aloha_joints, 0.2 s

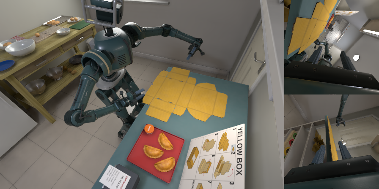R joints 33 70 -99 129 -121 -33 -116, 276 -83 8, 47 88 0, 0 0 100, 44. L joints 75 58 -94 52 -1 99 2, 494 324 130, -7 -100 -3, 34 -6 94, 60. Torso joints 371. Base. Camera 649 -699 755, -36 58 -73, 89 46 -7
[1.308, 1.007, -1.632, 0.904, -0.022, 1.730, 0.026, 0.55, 0.582, 1.215, -1.721, 2.246, -2.105, -0.575, -2.025, 0.40, 0.371, 0.000, 0.000, 0.000]

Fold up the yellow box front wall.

[1.308, 1.007, -1.632, 0.904, -0.022, 1.730, 0.026, 0.55, 0.646, 1.200, -1.726, 2.183, -2.172, -0.571, -1.898, 0.40, 0.371, 0.000, 0.000, 0.000]
